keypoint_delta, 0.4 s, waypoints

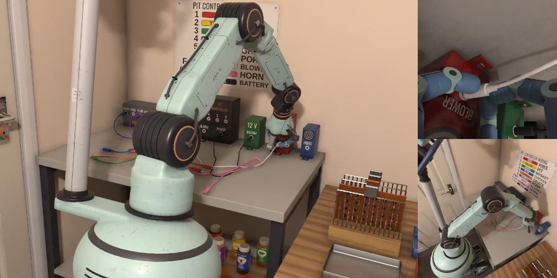R 259 495 1515, 1 90 43, -100 -1 3, 7, tips 0 -17 134, 5 8 129, -7 5 131. Base. Camera 529, 1 30 95, 100 -4 0

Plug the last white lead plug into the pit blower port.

R505498512493500503507500502t500514491i493490492m510492491 B500500500
